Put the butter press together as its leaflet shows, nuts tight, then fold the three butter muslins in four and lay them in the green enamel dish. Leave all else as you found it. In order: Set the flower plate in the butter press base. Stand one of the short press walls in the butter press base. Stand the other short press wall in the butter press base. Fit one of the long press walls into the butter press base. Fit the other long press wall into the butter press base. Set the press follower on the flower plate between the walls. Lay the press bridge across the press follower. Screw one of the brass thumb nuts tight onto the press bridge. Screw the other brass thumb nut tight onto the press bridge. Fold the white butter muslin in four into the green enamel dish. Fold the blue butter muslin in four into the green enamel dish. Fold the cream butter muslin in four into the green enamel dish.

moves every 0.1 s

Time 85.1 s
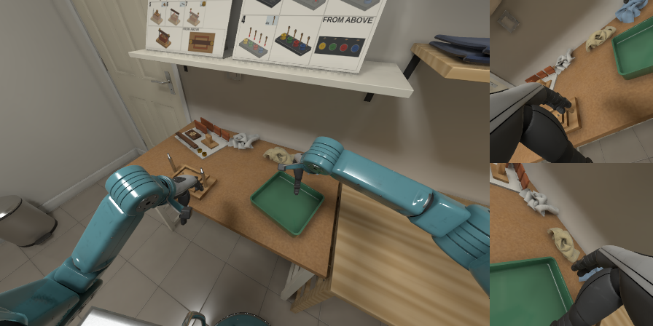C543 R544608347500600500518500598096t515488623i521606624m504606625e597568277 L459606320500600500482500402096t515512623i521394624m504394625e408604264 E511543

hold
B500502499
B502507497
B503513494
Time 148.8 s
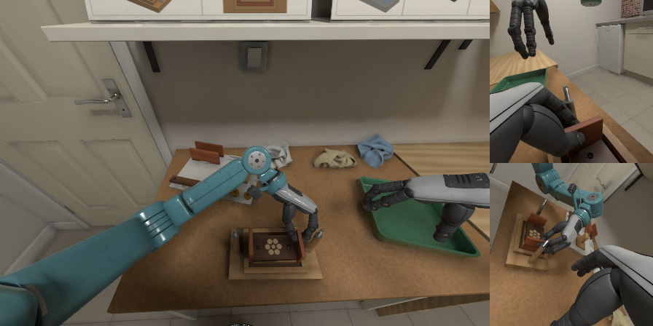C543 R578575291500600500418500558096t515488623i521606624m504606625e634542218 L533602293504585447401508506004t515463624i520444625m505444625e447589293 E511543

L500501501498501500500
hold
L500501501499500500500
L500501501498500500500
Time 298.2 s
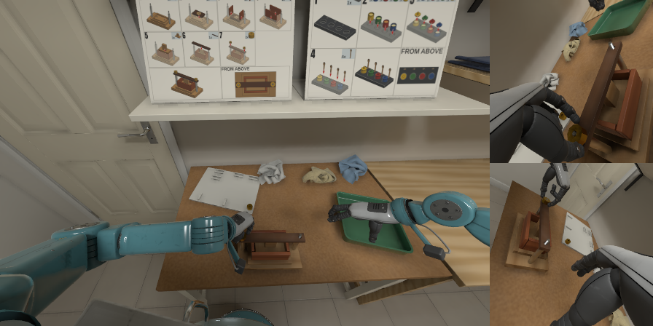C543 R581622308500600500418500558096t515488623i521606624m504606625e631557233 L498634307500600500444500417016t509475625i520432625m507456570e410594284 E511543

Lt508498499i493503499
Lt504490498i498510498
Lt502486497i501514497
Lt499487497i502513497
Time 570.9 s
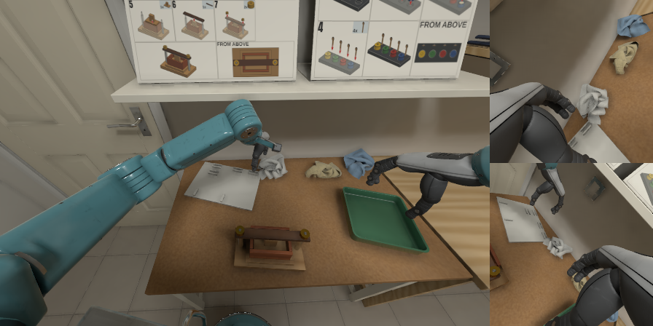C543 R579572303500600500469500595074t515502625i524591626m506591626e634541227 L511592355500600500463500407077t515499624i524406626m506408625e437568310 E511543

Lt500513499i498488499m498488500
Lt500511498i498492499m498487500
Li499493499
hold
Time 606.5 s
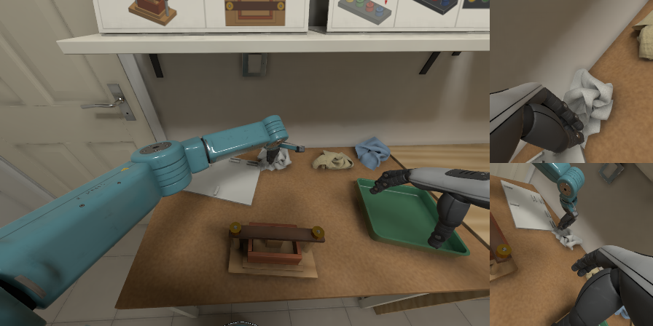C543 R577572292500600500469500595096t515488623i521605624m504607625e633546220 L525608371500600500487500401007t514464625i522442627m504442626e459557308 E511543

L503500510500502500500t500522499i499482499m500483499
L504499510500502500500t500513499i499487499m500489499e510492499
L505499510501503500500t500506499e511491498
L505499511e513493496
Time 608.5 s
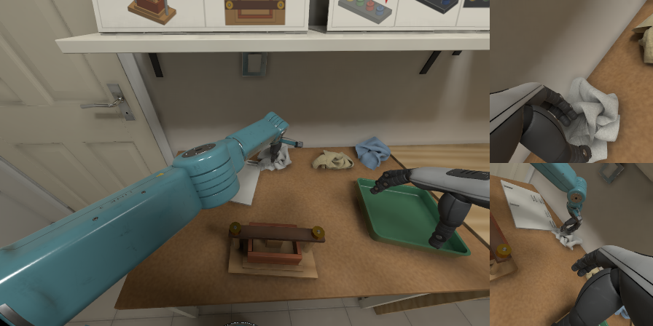C543 R577571292500600500469500595096t515488623i521605624m504607625e633546220 L529611381499600500479500402041t515481624i521425625m504425625e484550298 E511543

Lt500497500i500504500m500505500
Lt500497500i500505500m500505500
Lt500497500m500505500
Lt500497500i500504500m500505500
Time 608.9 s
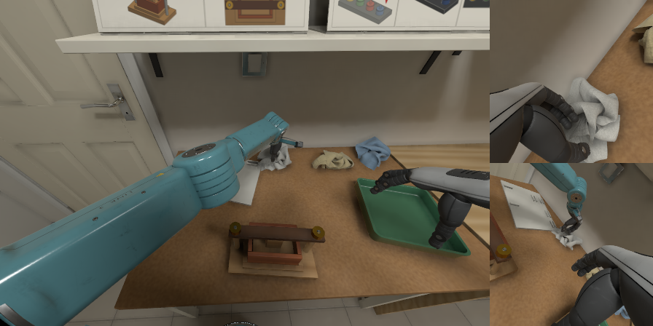C543 R577571292500600500469500595096t515488623i521605624m504607625e633546220 L529611381500600500479500402032t515478624i521430625m504431625e484550298 E511543

Lt500496500i500504500m500505500
Li500504500m500505500
Lt500496500i500504500m500505500
Lt500496500i500504500m500505500
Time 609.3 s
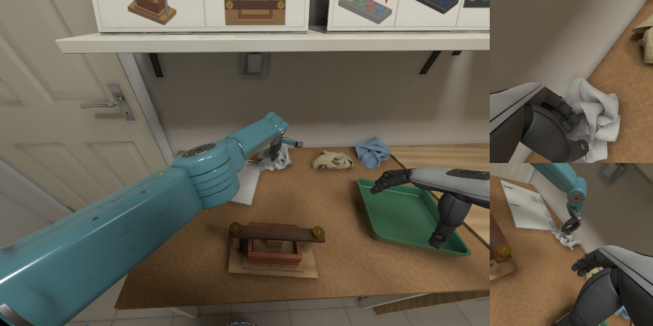C543 R577571292500600500469500595096t515488623i521605624m504607625e633546220 L529611381500600500479500402023t515474624i521435625m504437625e484550298 E511543

Lt500496500i500504500m500505500
Lt500496500i500504500m500505500
Lt500496500i500505500m500505500
Lt500496500i500505500m500505500
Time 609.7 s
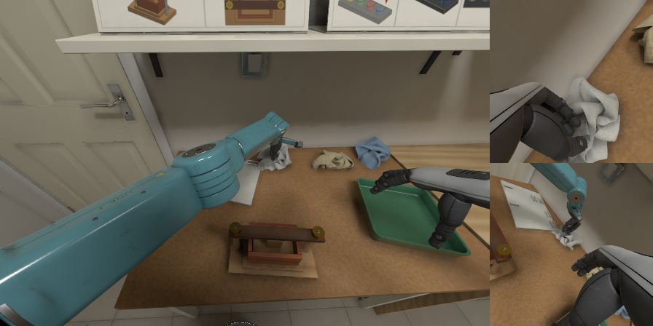C543 R577571292500600500469500595096t515488623i521605624m504607625e633546220 L529611381500600500479500402013t515469624i521440625m504443625e484550298 E511543

Lt500496500i500505500m500505500
Lt500496500i500505500m500505500
Lt500496500i500505500
Lt500496500i500505500
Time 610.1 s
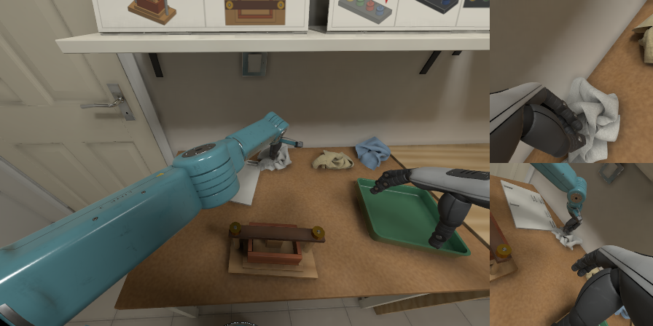C543 R577571292500600500469500595096t515488623i521605624m504607625e633546220 L529611381500600500479500402002t515464624i521446626m504449626e484550298 E511543

Lt500496500i500504500
Lt500496500
Lt500495500
Lt500498499i500503499m500501499
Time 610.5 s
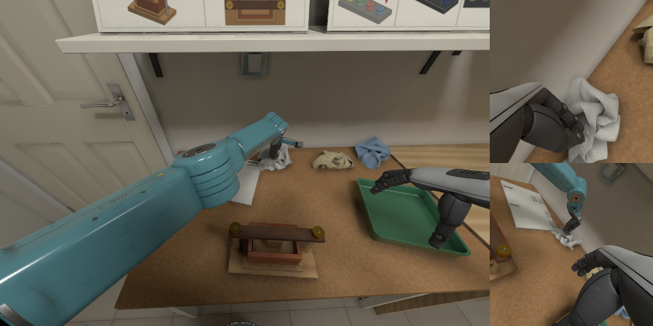C543 R577571292500600500469500595096t515488623i521605624m504607625e633546220 L529611381500600500479500402000t515460625i521449626m504450625e484550298 E511543

Lt501489496i499508497m500504498
Lt501485494i498511495m500505497
Lt501493498i499505498m500502499
Lt501498499i500502499m500499500
hold
Lt501498499
hold
Lm500501500
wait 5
Lt500498499
hold
hold
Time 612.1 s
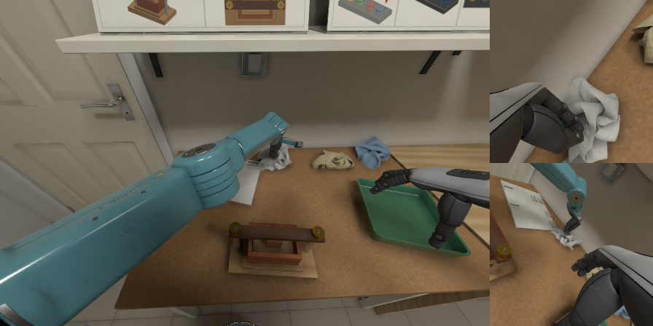C543 R577571292500600500469500595096t515488623i521605624m504607625e633546220 L529611381500600500479500402000t515459624i521449625m504451625e484550298 E511543

hold
hold
hold
hold
hold
hold
hold
hold
hold
Lt501497500
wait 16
Lt500498499i500502499m500499500
Lt500505500i500495501m500493501
Lt500517501i500483502m500483502
Lt501521501i501478501m500474501
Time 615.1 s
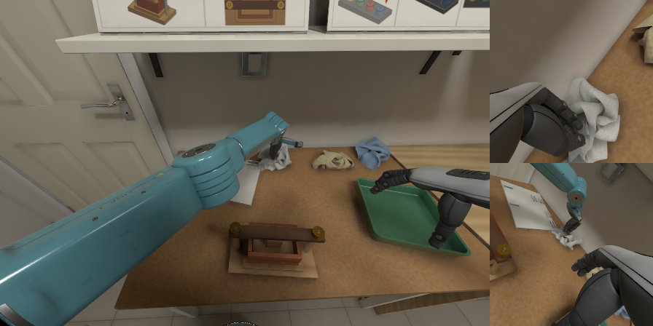C543 R577571292500600500469500595096t515488623i521605624m504607625e633546220 L529611381500600500479500402014t515468625i522439627m504440626e484550298 E511543

Lt500520500i499479499m500481499
Li499487498m500487499
Li499493499
hold
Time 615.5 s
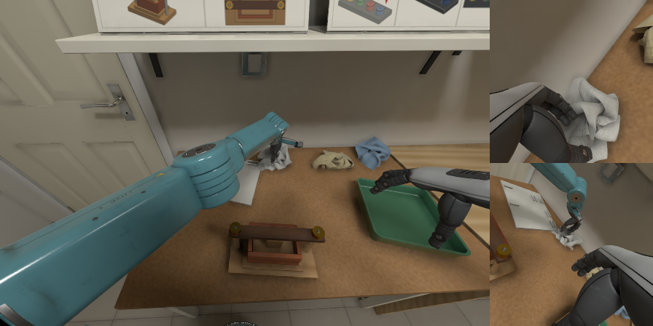C543 R577571292500600500469500595096t515488623i521605624m504607625e633546220 L529611381500600500479500402046t515484624i521422625m504423625e484550298 E511543

hold
hold
hold
L501499501501500499500e483507509
L500499500502501499500e467514517
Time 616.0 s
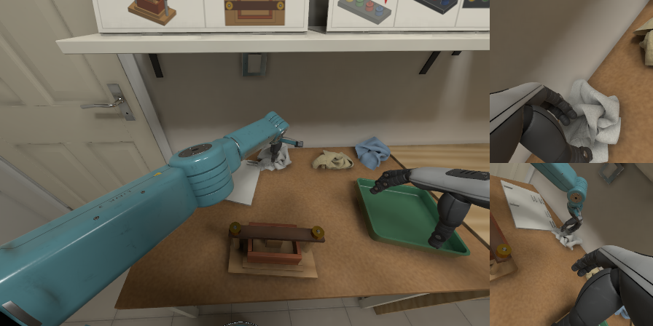C543 R577572292500600500469500595096t515488623i521605624m504607625e633546220 L530610382500600502479502402047t515484624i521422625m504422625e481551300 E511543

L498501498502501499500e466514517
L499500498504501499500e473510512
L500500498505501499500
L500499497505501498500
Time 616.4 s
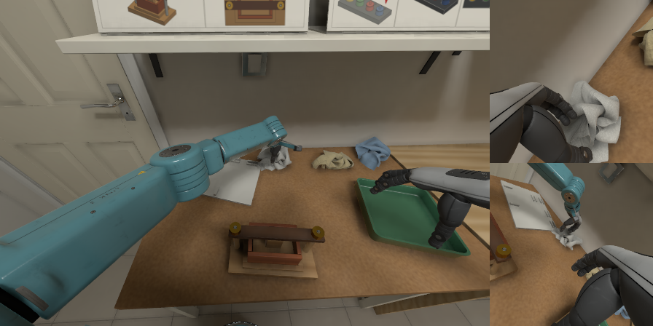C543 R577571292500600500469500595096t515488623i521605624m504607625e633546220 L529610381502600508478508403047t515484624i521422625m504422625e469556305 E511543

L499499497504501498500
L499500498505501499500
L500500498505502499500
L500499497505502498500
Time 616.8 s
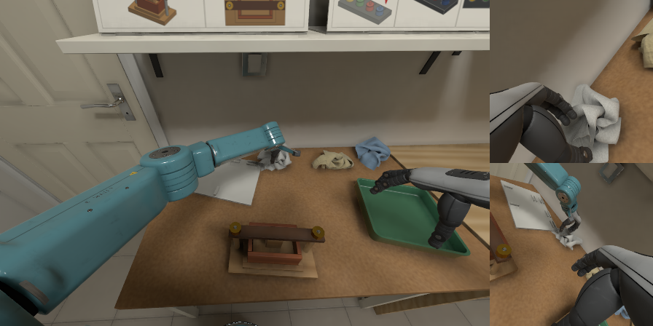C543 R577571292500600500469500595096t515488623i521605624m504607625e633546220 L529610380504599515476515404047t515484624i521422625m504422625e462559307 E511543

L499499498505501498500
L500500499505501499500
L501502499505501499500
L501505500505501499500
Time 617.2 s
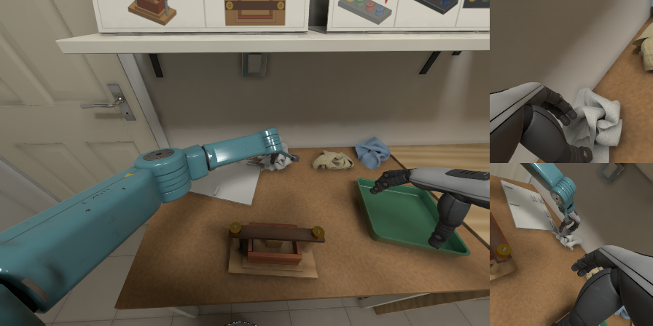C543 R577571292500600500469500595096t515488623i521605624m504607625e633546220 L529610380506597522475523406047t515484624i521422625m504422625e458561308 E511543

L501509502505501498500
L501512503505500498500
L501514504504500499500
L502515504504500499500
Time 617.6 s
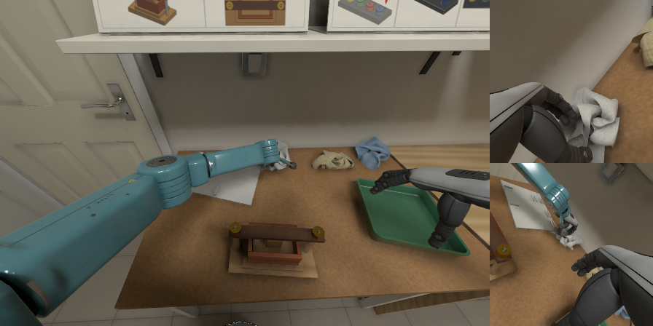C543 R577571292500600500469500595096t515488623i521605624m504607625e633546220 L530616382508595529475530408047t515484624i521422625m504422625e458564306 E511543

L502513504503500499500
L501511502503500499500
L501507502
L501505502502500500500
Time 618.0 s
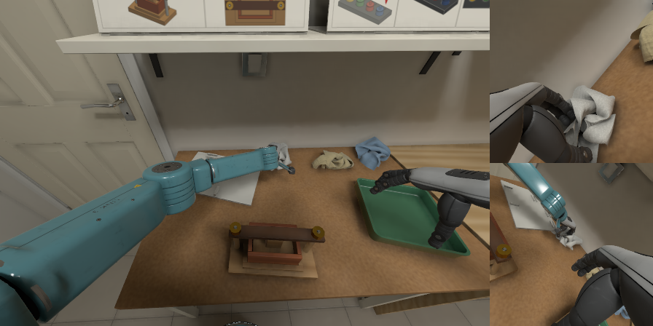C543 R577571292500600500469500595096t515488623i521605624m504607625e633546220 L531620383509594532475534409047t515484624i521422625m504422625e460567305 E511543

L501503501
hold
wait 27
Lt500497500i500502500m500502500
Lt500494500i500505500m500505500
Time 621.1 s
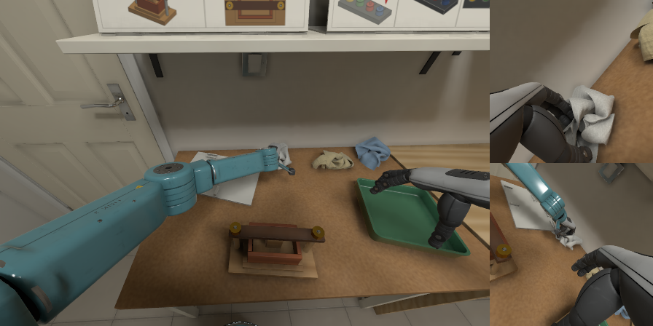C543 R577571292500600500469500595096t515488623i521605624m504607625e633546220 L531620383509594533475534409045t515483624i521423625m504423625e461567304 E511543

hold
Lt500496500i500505500m500505500
Lt500496500i500505500m500505500
Li500505500m500505500
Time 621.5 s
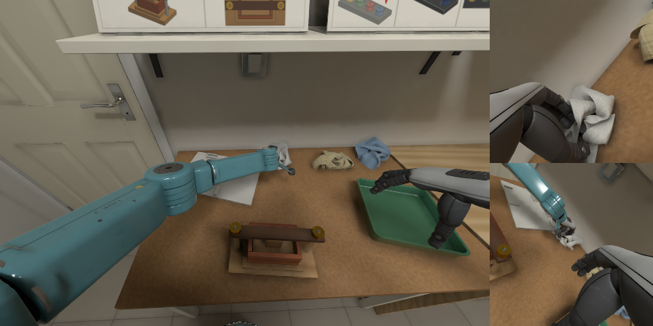C543 R577571292500600500469500595096t515488623i521605624m504607625e633546220 L531620383509594533475534409033t515477624i521429625m504430625e461567304 E511543

Lt500496500i500505500m500505500
Lt500496500i500505500m500505500
Lt500496500i500505500m500505500
Lt500496500i500505500m500505500
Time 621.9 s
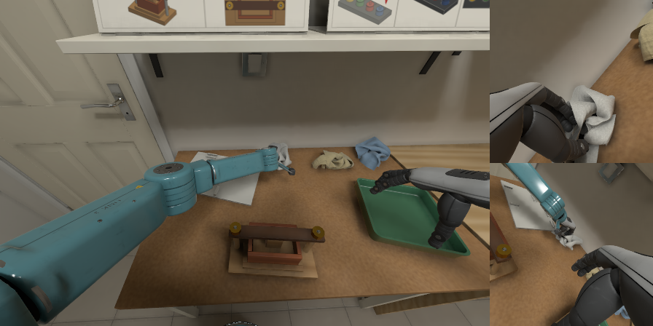C543 R577571292500600500469500595096t515488623i521605624m504607625e633546220 L531620383509594533475534409022t515473624i521435625m504436625e461567304 E511543

Lt500496500i500505500m500505500
Lt500496500i500505500m500505500
Lt500496500i500506500m500505500
Lt500495500i500506500m500505500
